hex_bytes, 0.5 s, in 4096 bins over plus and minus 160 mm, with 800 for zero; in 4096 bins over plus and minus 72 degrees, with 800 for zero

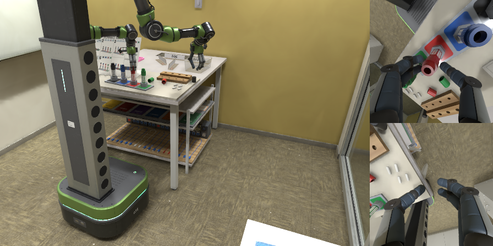R 78 500 1768, 0 100 0, 75 0 -67, 24, tips 0 -21 145, 12 20 147, -12 20 147. L -336 551 1894, 7 97 -24, -27 25 93, 34, tips 0 26 145, 12 -25 147, -12 -25 147. Base. Camera 1437, 1 45 89, 100 -2 0

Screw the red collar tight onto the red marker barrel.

7FE8007FF800800800D0380080080080080080080080080081D7E48038066751D9BAC800800800800800800800800800800800800
